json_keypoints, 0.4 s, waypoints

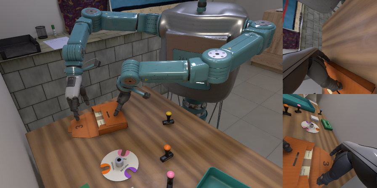R 606 -282 884, -8 10 -99, 93 36 -4, 56, tips 15 -2 125, 15 93 126, 6 44 74. L 493 -195 852, 36 -32 -88, 87 46 19, 54, tips 15 0 124, 15 -94 125, 6 -44 74. Base. Camera 1013 247 1339, -72 -45 -53, -51 86 -3
{"right": {"points": [615.9, -294.1, 1003.4, 571.1, -295.1, 885.9, 641.6, -268.0, 883.1], "thumb": [15.2, -2.2, 125.1], "index": [15.3, 93.0, 125.8], "middle": [6.1, 43.7, 73.8]}, "left": {"points": [450.6, -156.7, 957.4, 525.5, -177.8, 858.8, 461.1, -211.6, 844.9], "thumb": [15.3, 0.3, 124.2], "index": [15.1, -93.7, 125.4], "middle": [6.1, -43.8, 74.3]}, "base": [0.0, 0.0, 0.000]}

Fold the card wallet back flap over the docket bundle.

{"right": {"points": [634.4, -313.4, 991.3, 594.4, -310.4, 873.4, 660.2, -297.4, 870.5], "thumb": [15.3, 3.8, 123.5], "index": [15.3, 86.0, 118.2], "middle": [6.1, 43.8, 74.2]}, "left": {"points": [452.3, -155.6, 951.8, 518.4, -180.1, 850.3, 466.7, -207.5, 840.5], "thumb": [27.0, -10.9, 125.0], "index": [14.4, -92.9, 125.6], "middle": [6.1, -43.8, 74.4]}, "base": [0.0, 0.1, 0.000]}
